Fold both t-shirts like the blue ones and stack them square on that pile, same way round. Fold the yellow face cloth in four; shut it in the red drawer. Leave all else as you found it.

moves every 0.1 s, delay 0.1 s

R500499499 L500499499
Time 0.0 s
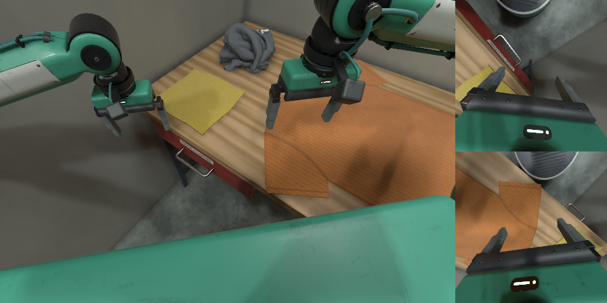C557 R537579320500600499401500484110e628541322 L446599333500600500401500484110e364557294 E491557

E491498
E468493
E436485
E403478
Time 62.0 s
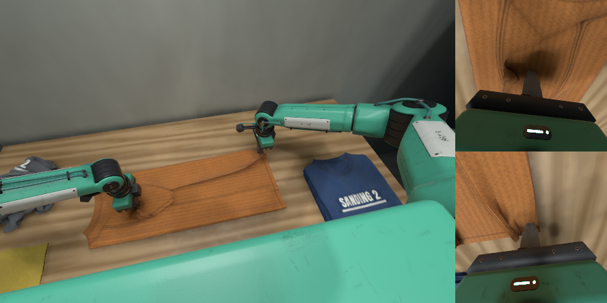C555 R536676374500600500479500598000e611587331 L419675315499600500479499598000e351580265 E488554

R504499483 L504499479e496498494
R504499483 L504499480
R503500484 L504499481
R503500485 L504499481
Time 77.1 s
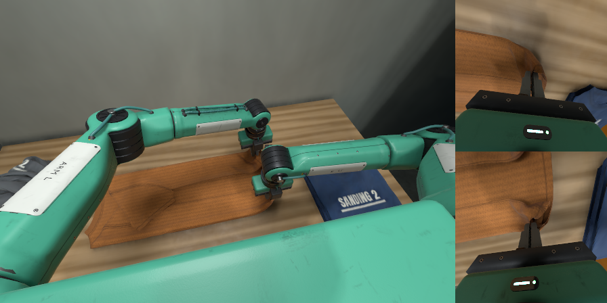C555 R536661318508600502598492520003e622594318 L526661363509600502597490521004e441583320 E488554

R490499498 L490499498 B499491500
R488499499e489502508 L488499498 B498489500
R487499499e487502509 L487499499 B498488500
R486499498 L486499498 B498487500
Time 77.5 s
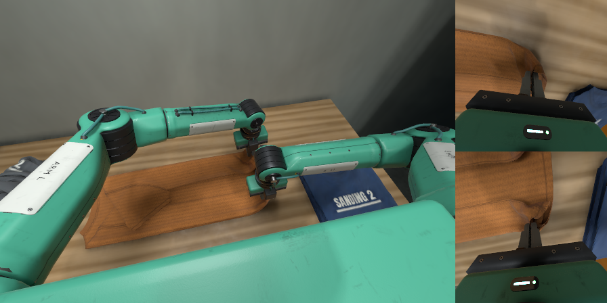C555 R531661318508600502598491520003e618596320 L521661363509600502597490521004e436583320 E488554

R485499498 L485499498 B498486500
R484499498 L484499499 B498485500
R484499498 L484499498 B497485500
R484500498 L483499498 B497485500
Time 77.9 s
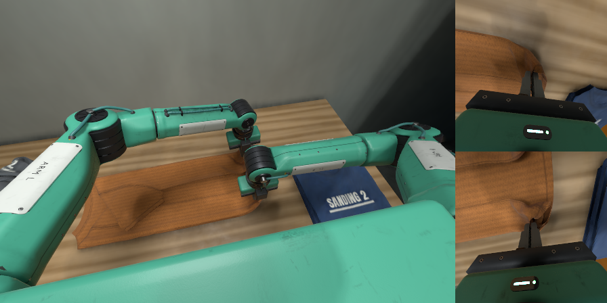C555 R525661318508600502598491520003e612598324 L515661363509600502597490521004e430583320 E488554

R483499498 L483499498 B498484500
R484499498 L484499499 B498484500
R484499499 L485500499 B497485500
R485499498 L485499498 B498486500
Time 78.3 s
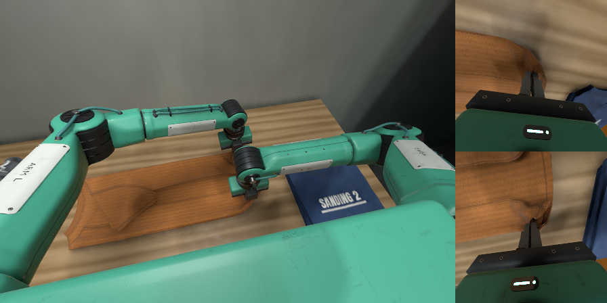C555 R518661317508600502598491520003e605601327 L508661362509600502597490521004e423583319 E488554

R486499498 L486498497 B498487500
R487499498 L487499498e490496499 B498488500
R488499498 L489499498 B498490500
R490499498 L490499499 B499491500
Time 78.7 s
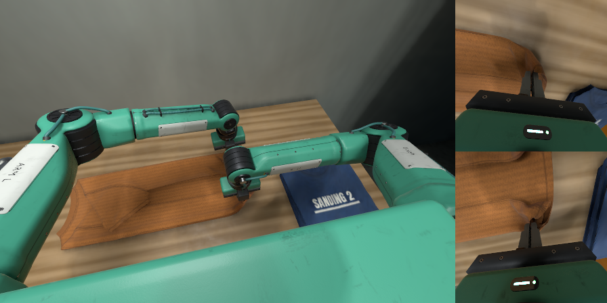C555 R512661317508600502598491520003e598603329 L502661362509600502597490521004e417582318 E488554

R492499499 L491499499 B499492500
R494499499 L494499499 B499494500
R496499499 L496499499 B499497500
hold
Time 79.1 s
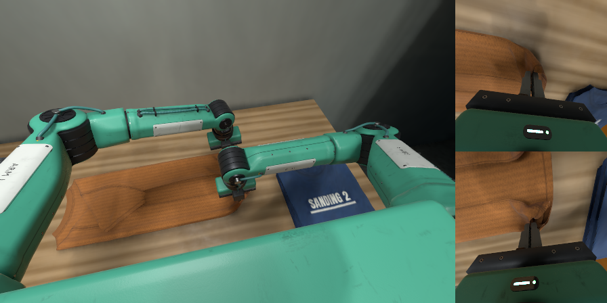C555 R509661317508600502598492520003e595604330 L499661362509600502597490521004e415582318 E488554

hold
hold
hold
hold
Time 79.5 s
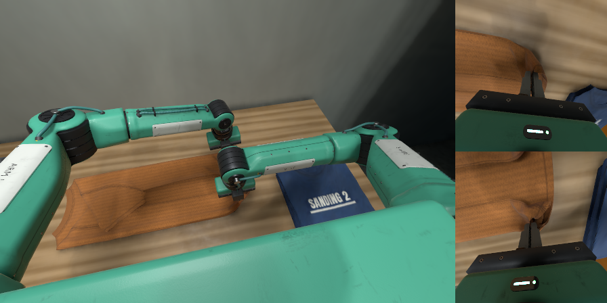C555 R509661317508600502598491520003e596604330 L499661362509600502597490521004e415582318 E488554

hold
hold
R503505500 L503504500
R507511500500500501500 L507510501500500501500
R511516501500500502500 L511516501500500502500
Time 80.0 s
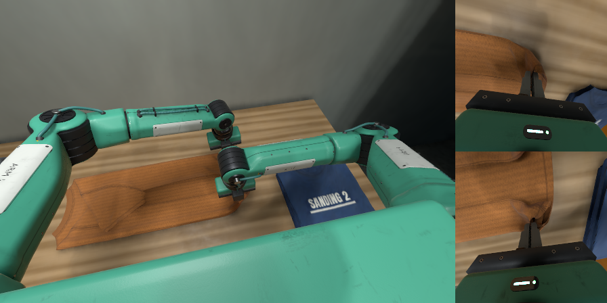C555 R510663317508600502598492520003e598605329 L500662362509600502597491521004e418583318 E488554

R513519502500500503500 L514519501500500503500
R514520501499500503500 L513519501500500503500
R512518501500500503500 L511517502500500503500
R509514501500500502500 L509514501499500503500
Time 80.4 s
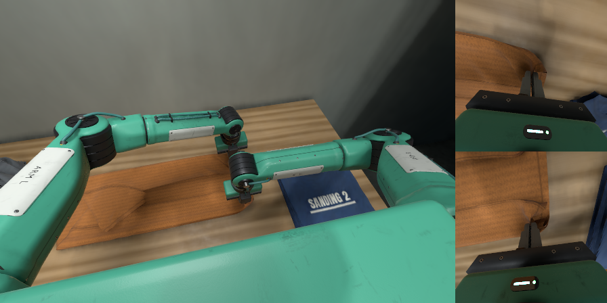C555 R515670318505600501598495520003e604605325 L505670363505600501598495521004e425586318 E488554

R507511501500500502500 L507510500
R504507500500500502500 L504506500500500502500
R502503499500500502510 L502503500500500502510
R501500499500500501507 L500500499500500501505
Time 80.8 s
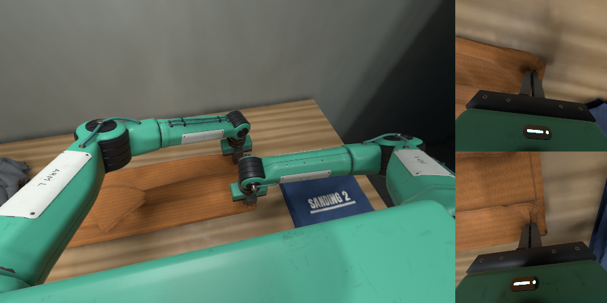C555 R518675319501600500598499520006e609606321 L508675364501600500598499521004e433589318 E488554

hold
L499499499
R499499499500500500514 L499499499500500500514
L500499499
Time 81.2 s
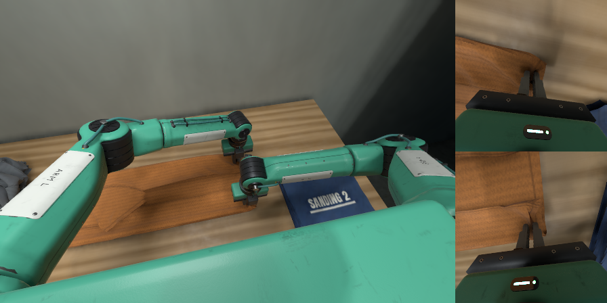C555 R519676319500600500598500520009e609606321 L508675364500600500598500521008e434589318 E488554

hold
hold
hold
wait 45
R499499499500500500513 L499499499500500500513
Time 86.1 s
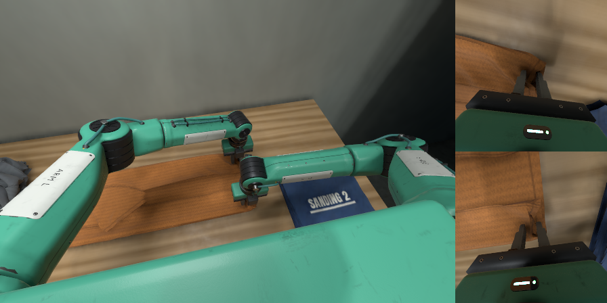C555 R519675319500600500598500520023e609606321 L508675364500600500598500521022e434590318 E488554

hold
hold
hold
R499500499500500500507 L499499499501500500508
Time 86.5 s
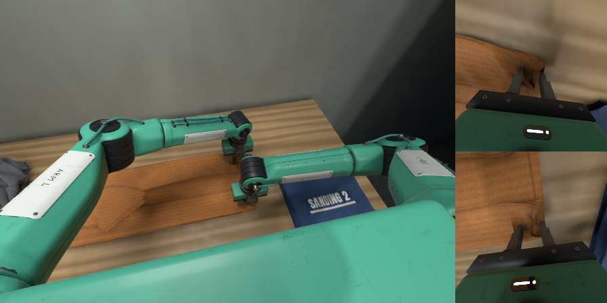C555 R519675319500600500598500520036e609606321 L508675364500600500598500521035e434590318 E488554

hold
R500498499500500501504 L499498499500500501504
R500495498500500502500 L500495500499500502500
R501492496499500503503 L500492501499500503503
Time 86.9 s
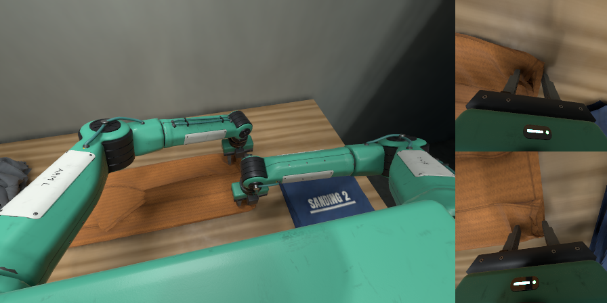C555 R519675319499600500598501520047e610606321 L508675364499600500598501521047e434589318 E488554

R502489495499500504500 L499489503499500504500
R502487494499500504500 L499487504499500504500
R501488494499500503500 L500488503500500503500
R500491496500500502500 L499491502500500503500
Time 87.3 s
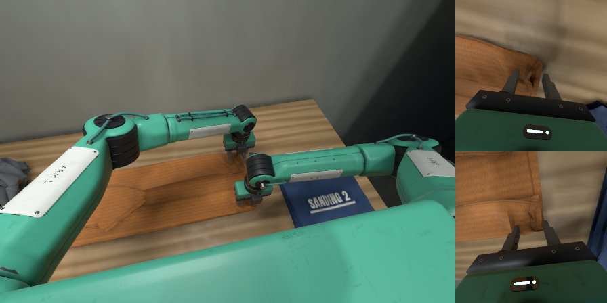C555 R519670317493600498598508520050e615603319 L508670366493600498598507521050e438586319 E488554

R499495498 L499495501
hold
hold
R503505499 L500504499
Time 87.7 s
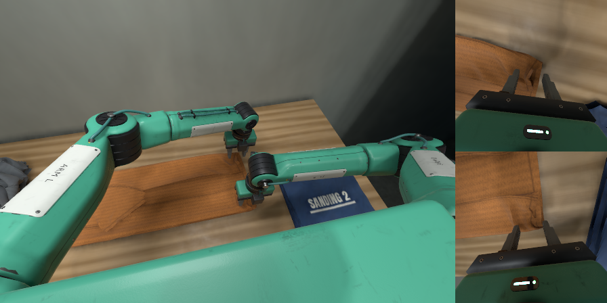C555 R519669316492600498598508520050e615603319 L508669367491600498597509521050e439585319 E488554

R506511500500499501500 L502510500e508504498
R507513501 L503513500
R507512502 L502512500
R503507501 L500507500
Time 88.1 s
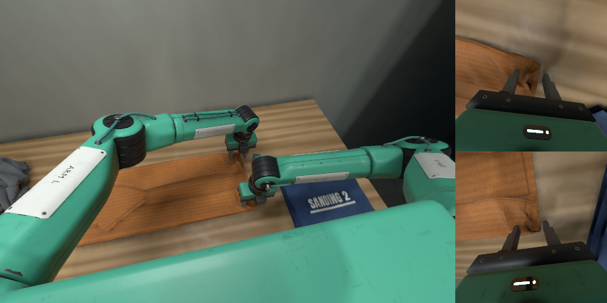C555 R522674317491600498597509521050e617603317 L509674367491600498597509521050e441587319 E488554

hold
R499499499500500500500
hold
hold
R499500499 L500500499500501500500
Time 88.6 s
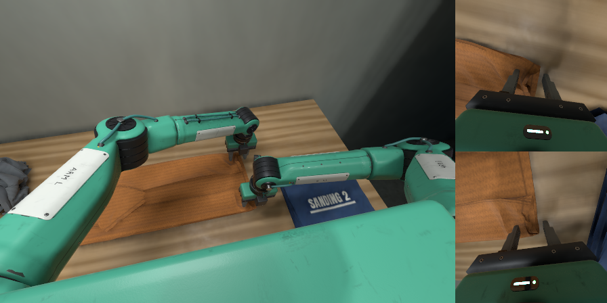C555 R523675317491600498597509521050e618603316 L510675367491600498597509521050e443588318 E488554

R499501499500501500500 L499501499
R499501499 L499501498
R499501499 L499501499501500500500
R499501499 L499502499
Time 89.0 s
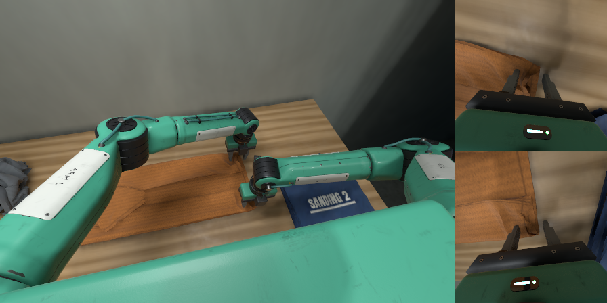C555 R523676317491600498597510520050e618604316 L509675367491600498598509520050e443589318 E488554

R499501499500500500495 L499502498500500500495
R498501499 L498501498
R497501498500500500494 L497500498500500501495
R496501498500500501500 L496500498
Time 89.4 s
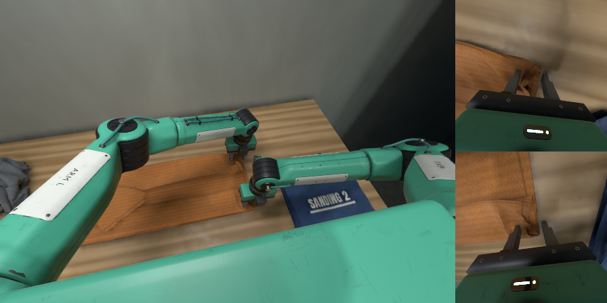C555 R522676317491600498597510520039e617604316 L509676367491600498598509520040e443589318 E488554

R496501498500500501495 L496501498500500501494
R496501498500500501500 L496501498
R497501498500500501495 L496501498499500502495
R496501498500500502500 L495501498
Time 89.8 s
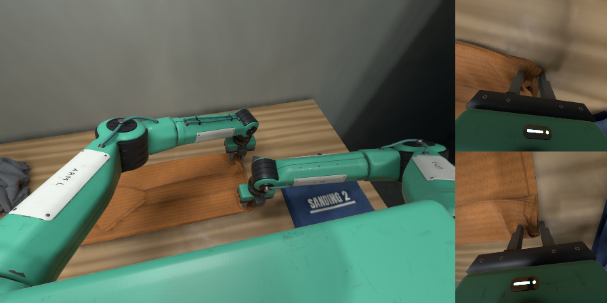C555 R521677317489599498597511520029e617605316 L508677367489599498597511520030e443589318 E488554

R496501499499500502494 L495501498500500502495
R495501498499500503500 L495501498500500502500
R495501498500500503494 L495500499499500502494
R496501498500500503500 L495501499499500503500
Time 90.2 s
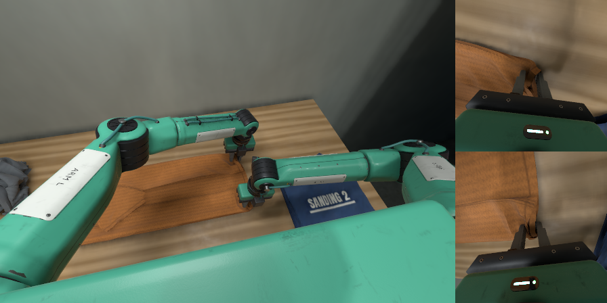C555 R519677317486599497597515520018e618605316 L507676367486599497597514520019e443589318 E488554

R496500498499500503494 L496501498500500504495
R496500498499500504500 L495501498500500504500
R496500498499500505495 L495500498499500504495
R496500498499500505500 L494501498499500505500
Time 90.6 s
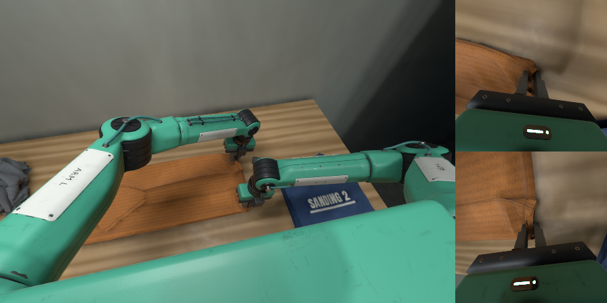C555 R518677317481598496596520520009e619605314 L505676367481598497596519520011e445588318 E488554

R497500499499500503495 L496500499499500504495
R498501499500500502495 L496501499499500503495
L497501499500500501500
hold
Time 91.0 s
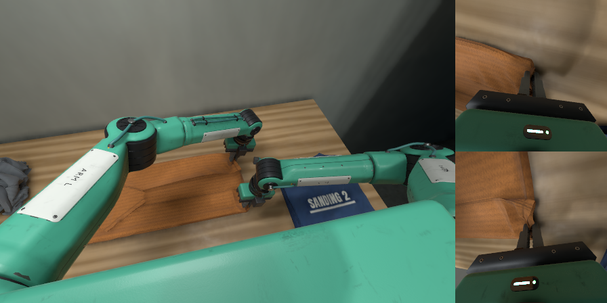C555 R517677316476597495595524520007e620605313 L504676367476597495595524519007e447588318 E488554

hold
hold
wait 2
R497497499500500499500 L497498498500500499500
R496492498500500498500 L495493498501500498500
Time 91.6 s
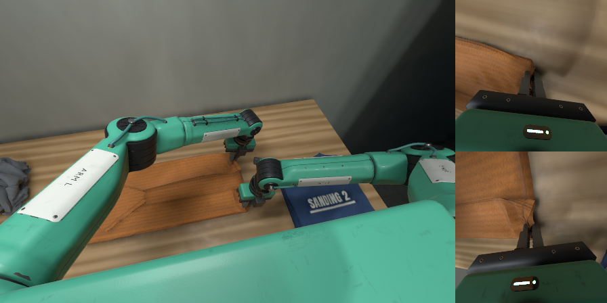C555 R517676316477597495595524520007e620605314 L504676366477597495595524519007e446588318 E488554

R494484498501500497500 L493484498501500497500
R492477498502500495500 L492477498501499495500
R488472497502500493500 L488472497501499493500
R485469496501499492500 L484469496501500492500
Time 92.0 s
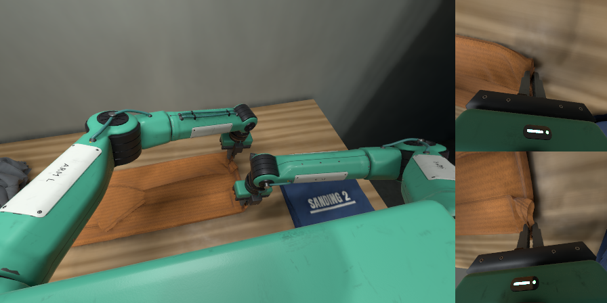C555 R514669316482598496596518520007e617604316 L501669366482598497596518520007e439585320 E488554

R482468495501499491500 L482468496501500492500e461484501
R481471495502500491500 L481471495501499492500e462484499
R479473495502500492500 L479473494502499492500
R477473494502500492500e456495524 L477473494502500492500
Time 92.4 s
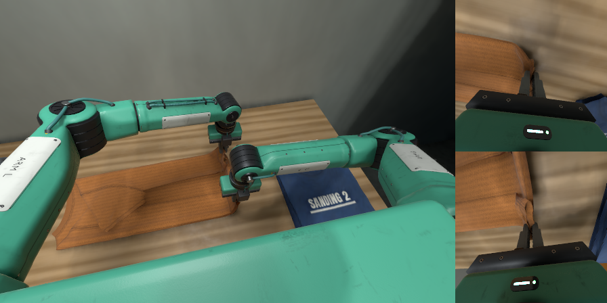C555 R506654314496600499598504521007e599604328 L493654364496600500598504521007e417576319 E488554

R474475493502500492500e452494522 L474475494501500492500
R472476493502500492500e449486523 L472476494501500492500
R470477492501500492500e446474526 L470478493501500492500
R470479492501500492500e446466525 L470480492501500493500
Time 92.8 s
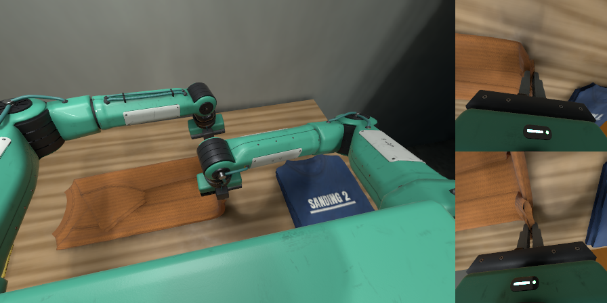C555 R496645312506600502598494521007e583601336 L483645362507600502598493521007e403573315 E488554

R472483493501500493500e451466519 L472483493501500494500
R476487494501500495500e460471512 L477487495501500495500
R484491495501500497500e472479507 L485491496501500496500
R491495497501500498500e483485505 L491495497
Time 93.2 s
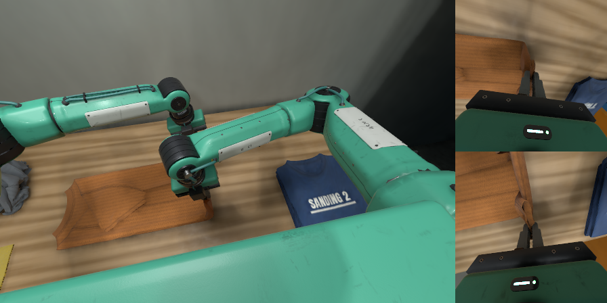C555 R484639309516599503596483521007e559585345 L471639359516599504596483521007e386571307 E488554

R497498498e492492502 L497498498
hold
hold
R501499499 L501499499
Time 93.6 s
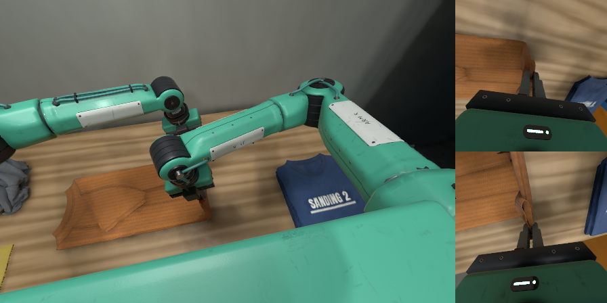C555 R483638309517598504596482521007e557583346 L470638359516599504596483521007e384570306 E488554

L500499499500500499500
hold
R501499500 L500499499500500500500
R502499500
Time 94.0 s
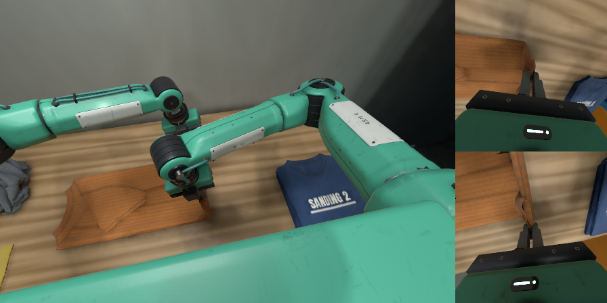C555 R483638309517598504596483521007e557583346 L470638359517598504596482521007e384571306 E488554

hold
L501499499
hold
hold
B500502500
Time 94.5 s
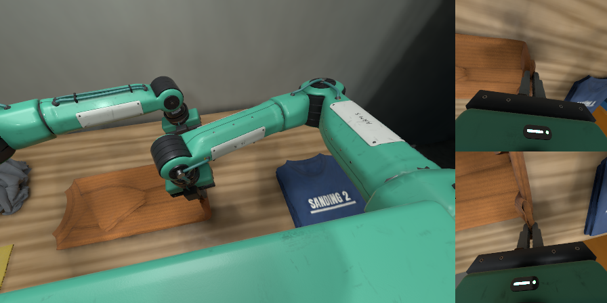C555 R483638309517598504596483521007e557582346 L470638359517598504596483521007e384571306 E488554

B500510500
B500521500
B500531500
R496500498500500499500 B500541501
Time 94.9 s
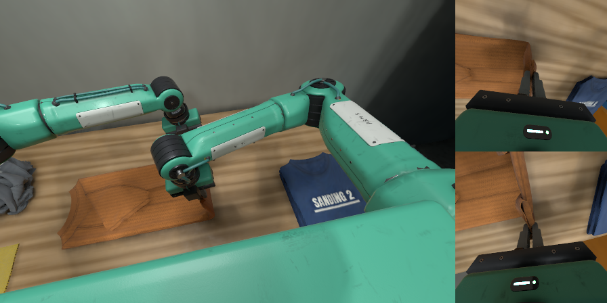C555 R482638309517599504596483521007e556582345 L469638359517599504596483521007e382570306 E488554

B500549501
R499499498 B500555501
B499560501
B499564501
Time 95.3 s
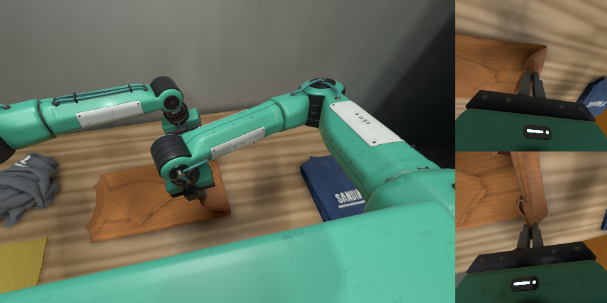C555 R483638309517598503596483521007e557583345 L470638359517598504596483521007e384570306 E488554

B500566501
B500566501
B500563501
B500559501
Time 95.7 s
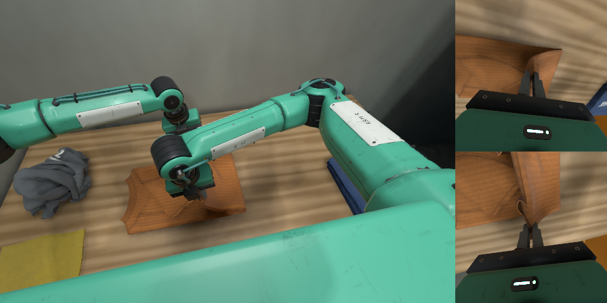C555 R483638309517598503596482521007e558583346 L470638359517598504596482521007e385571306 E488554

B500553501
B499546501
B500537501
B500527500
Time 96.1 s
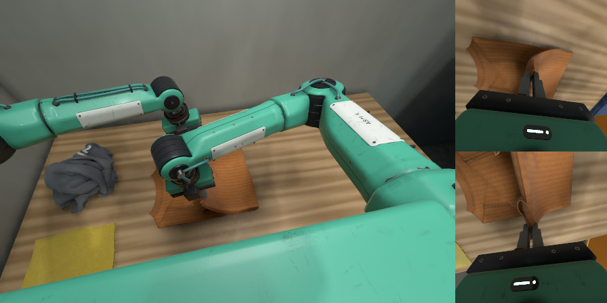C555 R484638309518598504596482521007e559583346 L470638359517598504596482521007e385571307 E488554

B500517500
hold
hold
hold
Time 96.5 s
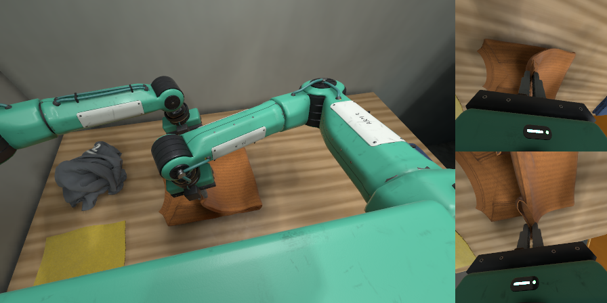C555 R484638309517598503596482521007e559583346 L471638359517598504596482521007e385571306 E488554

hold
hold
hold
L501499499
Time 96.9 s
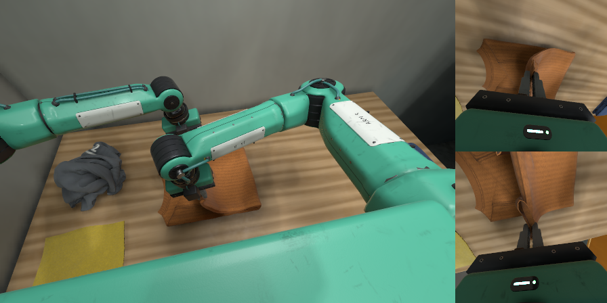C555 R483638309517598503596482521007e557583346 L470638359517598504596483521007e384571306 E488554

hold
hold
R498501499500500499500e497497501 L498501499500500499500
R493504498501500498500e488493501 L493504498501500498500
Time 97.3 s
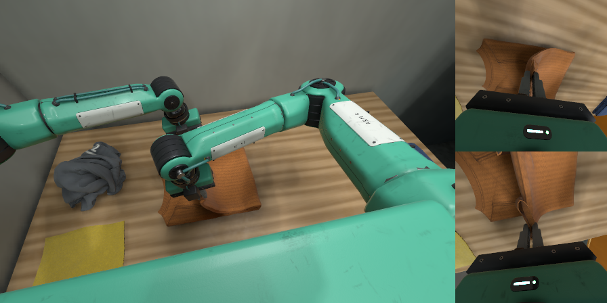C555 R483638309518598503596482521007e556582346 L469638359517598504596482521007e383571306 E488554

R486510496501500495500e474488501 L486510497501500495500
R479516495502500492500e462495497 L480516496501500492500
R475521495502501491500e455494494 L476521495502500491500
R475523495502501491500e453493491 L476523495503501490500
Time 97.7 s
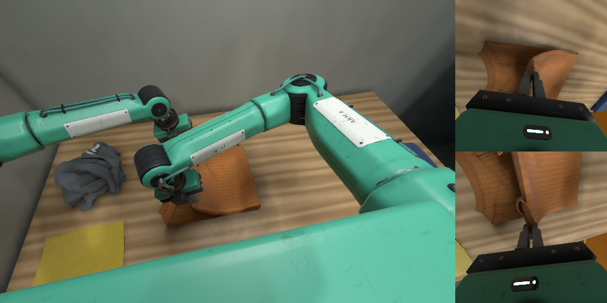C555 R476644308526596505594473520007e546580345 L463644358526597505594474520007e378574300 E488554

R478525496503500491500 L479525495502501489500
R480527495503500490500 L481527496502500490500
R482529496502500490500 L483528497502500490500
R484530496502500491500 L484529497502500490500
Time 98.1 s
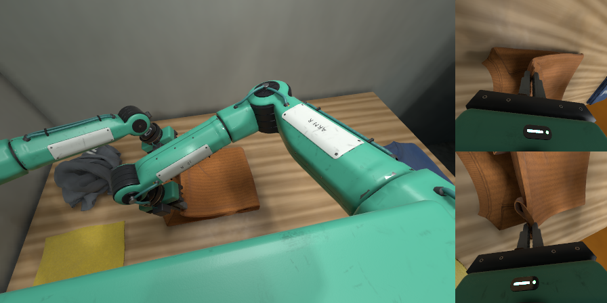C555 R466656306541591508589458518007e527581340 L453656356540591508589459518007e369583289 E488554

R486530496502500491500 L487530496502500490500
R489528497502500492500 L489528497502499491500
R493522498502500494500 L493522498502499494500
R497513498502500497500 L497513499501500496500
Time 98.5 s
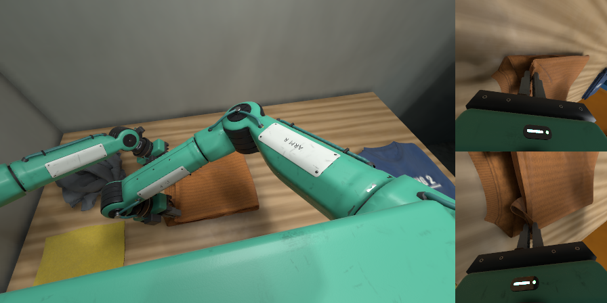C555 R460670305554584511582445517006e511590329 L447670355553584511582446517007e366594279 E488554

R499506499501500499500 L499506499501500498500e501503499
hold
hold
hold
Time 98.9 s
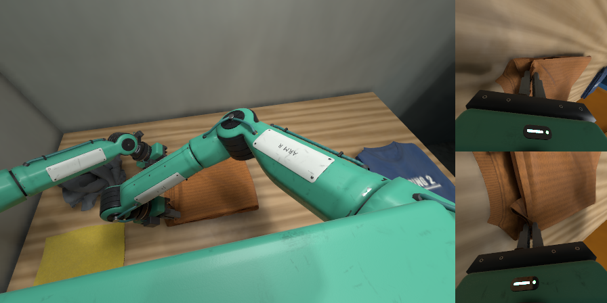C555 R459672305555583511581444516006e510591327 L446672355555583512581444517007e365595278 E488554

hold
R501499499
L502499499
L503499500
L503499500
hold
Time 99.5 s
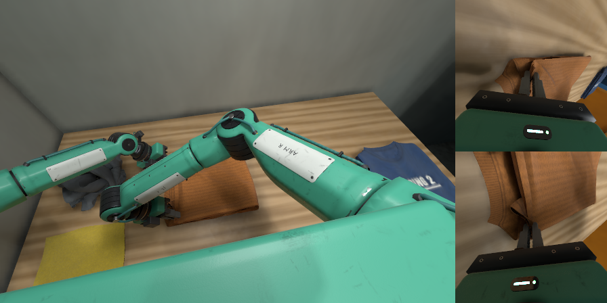C555 R459672305555583511581444516006e510591327 L447672355555583512581444517007e365595278 E488554

hold
R501499499500500501500 L501499499500500501500
R501500499499500503504 L501499499499500503504
R501500499499500505500 L501499499499500506500
